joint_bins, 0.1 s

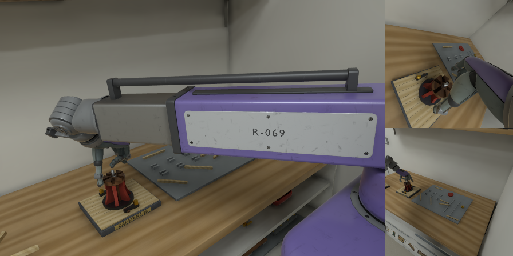R joints -31 88 140 -37 -88 90, 652 234 121, -1 0 -100, 53 -85 0, 66, tips 15 -10 122, 15 103 119, 6 39 93, -8 31 78, -18 32 70. Torso joints 698. Base. Camera -27 439 498, 76 -54 -37, -60 -79 -7

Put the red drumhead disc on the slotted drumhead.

128 128 128 128 128 127 173 128 130 128 128 127 129 128 128 128 128 128 128 128 128 128 128 128 128 128
